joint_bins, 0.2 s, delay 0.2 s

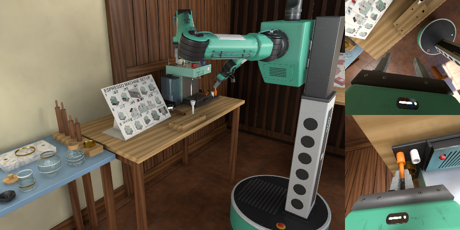R joints 89 51 -123 101 -140 42 80, 663 -316 93, 57 1 -82, -1 100 1, 12. L joints 101 72 -81 121 103 -104 1, 454 361 405, 1 0 -100, -76 -65 -1, 64. Torso joints 664. Base. Camera -387 1461 628, 60 -72 -35, -77 -64 -2

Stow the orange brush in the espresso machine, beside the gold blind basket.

127 128 128 127 127 128 129 1 128 128 128 128 128 128 128 149 128 128 128 128
